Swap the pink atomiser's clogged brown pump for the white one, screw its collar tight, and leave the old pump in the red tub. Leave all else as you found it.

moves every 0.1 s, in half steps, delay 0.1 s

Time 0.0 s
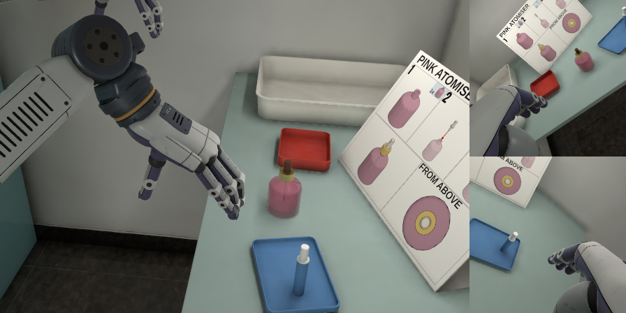C532 R493600384500600500600500491096t515488623i521606624m504606625r487607622l472604602e419582326 L454583495500600500400500510096t515512623i521394624m504394625r487393622l472396602e396576562

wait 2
Li501500500r500511501l500502501
Li502500500m501500500r500542494l502524507
Lm502500500r502564467l506554496
Li502500500r503553448l507562468
Lr502525453l504539454
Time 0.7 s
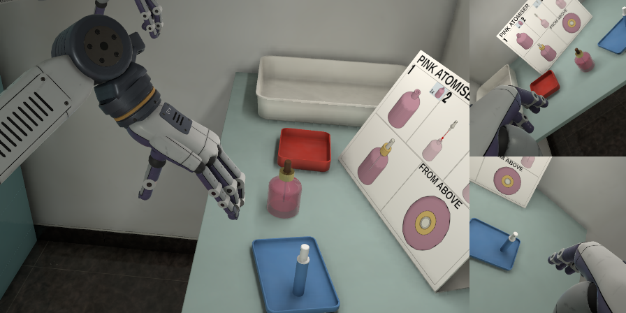C532 R493600384500600500600500491096t515488623i521606624m504606625r487607622l472604602e419582326 L454583495500600500400500510096t515512623i523395624m505394625r488435615l474421609e396576562

Lr501504475l502513464
hold
Lr500500497
Ll501500498
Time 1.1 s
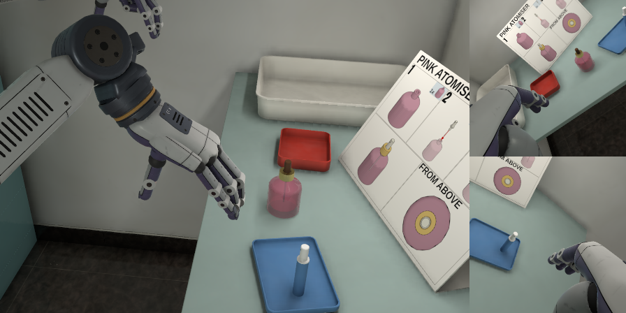C532 R493600384500600500600500491096t515488623i521606624m504606625r487607622l472604602e419582326 L454583495500600500400500510096t515512623i524395624m506394625r490460568l478461564e396576562

Ri501500500r500489501l500498501
Ri502500500m501500500r500458494l502476507 Ll500500498
Rm502500500r502436467l506446496 Ll500500498
Rm502500500r503447447l507438468
Ri501500500r502476454l504461454
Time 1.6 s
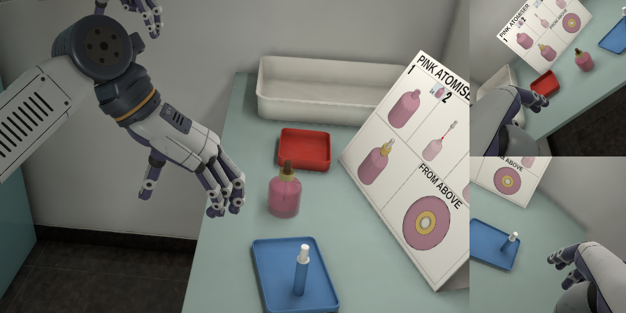C532 R493600384500600500600500491096t515488623i523605624m505606625r488565615l474579609e419582326 L454583495500600500400500510096t515512623i524395624m506394625r490460566l479461561e396576562

Rr501496475l502487462 Ll500500499
Rl500501484
Rr500500497l501500495 Lt500499500i500501500m500501500
L506504499498500500500t500495501i500508501m500505500
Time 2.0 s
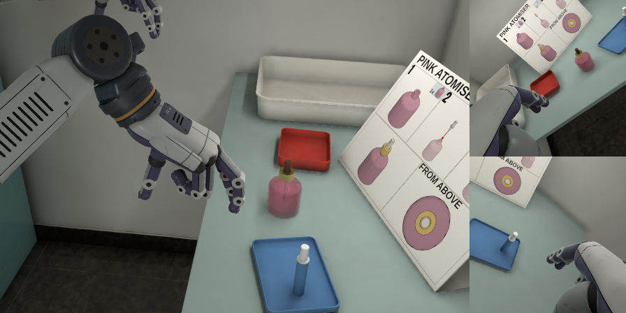C532 R493600384500600500600500491096t515488623i524605624m506606625r490540568l478539562e419582326 L454583495500600500400500510096t515512623i524395624m506394625r490460566l478461560e396576562

Rl500500498 L516510499492498499500
Rr500500499l500500499 L535524496484494499500t500493501m500505500
Rl500500499 L556538494476492498500m500505500
L573550491470490497500t500489502i500505501m500505500r500499499l501500499
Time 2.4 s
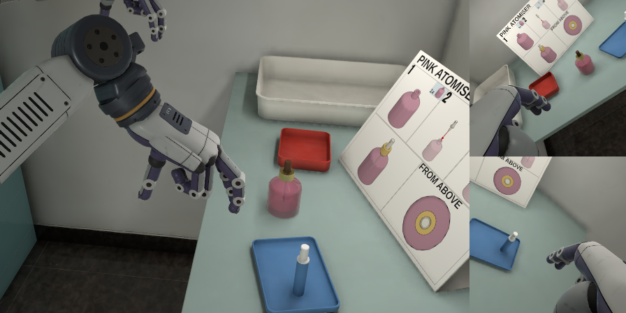C532 R493600384500600500600500491096t515488623i524605624m506606625r490540567l478539560e419582326 L457585494500600495400501508091t515507624i524403625m506399625r490460566l478461560e395577562

L581554490464488496500t500499500i500501500m500501500r500499500l501500500
L585556489462488495500i500499500m500501500
L585558489462488495500
L585560489462488495500
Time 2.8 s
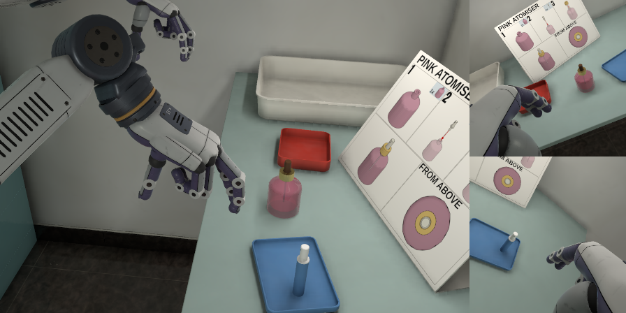C532 R493600384500600500600500491096t515488623i524605624m506606625r490540566l478539560e419582326 L473596491503596472400503500083t515502625i524404626m506402625r490459566l479461559e395582562

L585560489463486493500
L585560489463486493500
L585560489462486495500
L586560487462488495500
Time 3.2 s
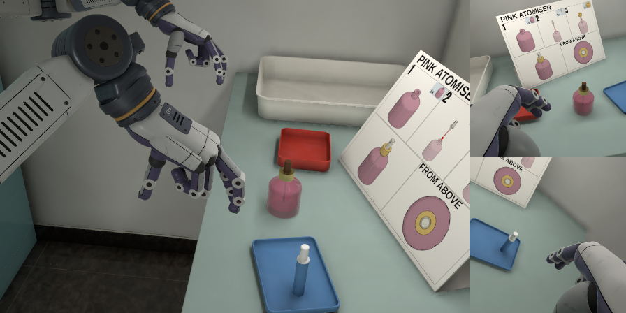C532 R493600384500600500600500491096t515488623i524605624m506606625r490540566l478539560e419582327 L490607488509586449401505490086t515503624i524402626m506403625r490459566l479461560e397591559

L586560487462488495500
L586562487464486496500e528554456
L586562485462486495500e531554451
L583566478465488494500
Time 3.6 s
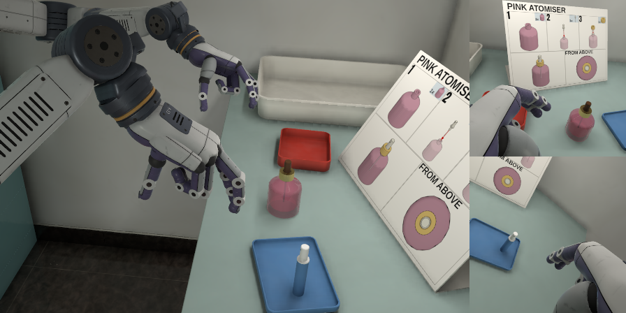C532 R493600384500600500600500491096t515488623i524605624m506606625r490540566l478539560e419582327 L508618485516570430402503481086t515503624i524402626m506403625r490459566l479461560e403602551

L580570472467488494500
L572570462472488497500
L557568453480492498500
L539556454488496498500
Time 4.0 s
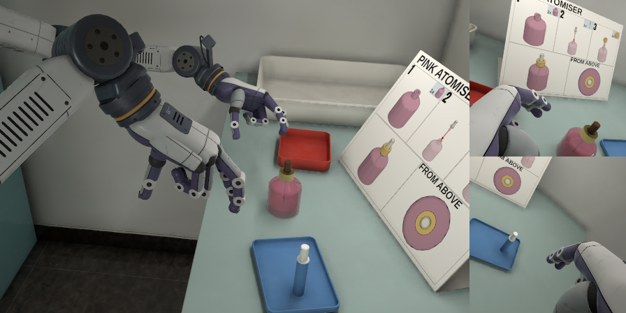C532 R493600385500600500600500491096t515488623i524605624m506606625r490540566l478539560e419582327 L524631479524551418404501473086t515503624i524402626m506403625r490459566l479461560e410613538

L522538465
L509518481
L503508492
L500502498500498500500
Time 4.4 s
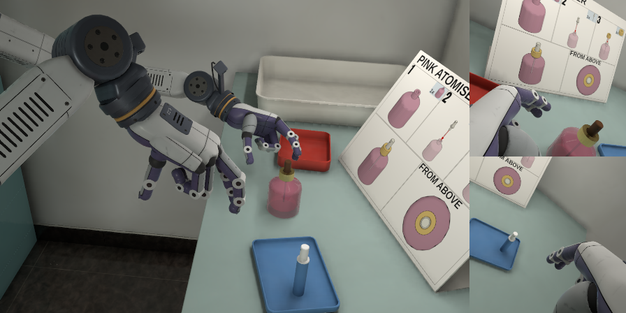C532 R493600384500600500600500491096t515488623i524605624m506606625r490540566l478539560e419582327 L529640472525547415404500471086t515503624i524402626m506403625r490459566l479461560e414618529

hold
hold
L504504491t500499500i500501500
L508512479t500489501i500505501m500505500r500500499l500500499
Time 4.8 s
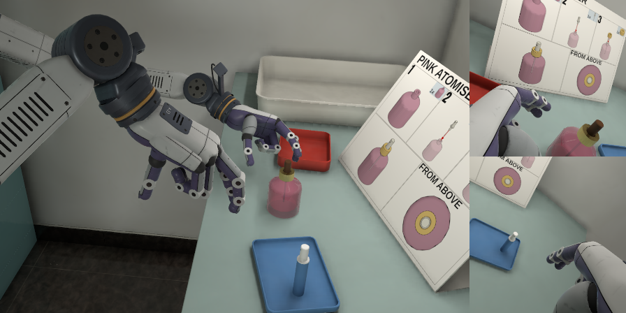C532 R493600384500600500600500491096t515488623i524605624m506606625r490540566l478539560e419582327 L529640472526547416404500471086t515503624i524402626m506403625r490459566l479461560e414618528

L513524460t500497500i500503500m500503500r500501500l500499500
L520532447t500487501i499506501m500507500r500500499l500500499
L521532441t500504499i500500499m501500500r500500501l500500501
L517528448
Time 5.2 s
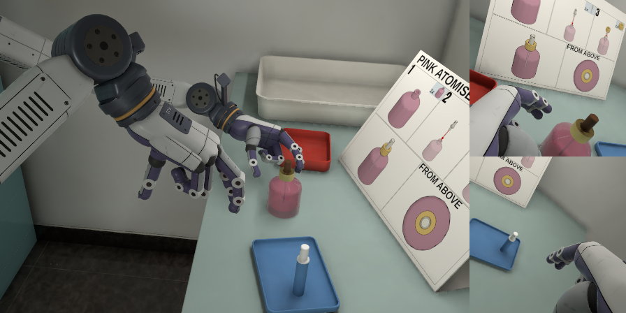C532 R493600385500600500600500491096t515488623i524605624m506606625r490540566l478539560e419582327 L532644465526547415404500471075t515497625i524407626m506407625r490460566l479461559e417620522

L511522461t500507499m500497500
L509514475
L506506489
L503502496r500500499
